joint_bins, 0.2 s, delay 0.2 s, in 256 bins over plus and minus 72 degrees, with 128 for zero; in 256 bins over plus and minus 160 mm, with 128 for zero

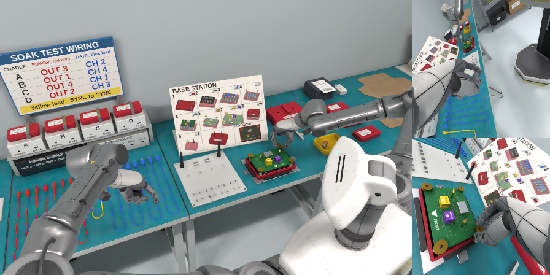R joints 80 88 -100 117 71 -27 29, 612 -376 55, -1 0 -100, 88 48 -1, 13, tips 16 35 134, 26 64 135, 6 64 135, -11 45 61. L joints 115 91 -104 117 134 -63 -49, 512 321 230, 0 14 -99, -6 99 14, 0, tips 27 -85 102, 31 -119 131, 6 -44 70, -11 -41 63. Torso joints 624. Base. Camera -113 455 998, 65 -40 -65, -54 -84 -1

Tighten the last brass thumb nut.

124 123 134 133 114 99 169 0 128 128 128 128 128 128 128 128 128 127 129 127 128 128 128 128 128 128 128 0 128 128 128 128 128 128 128 128 128 128 128 128 128 128 128 128
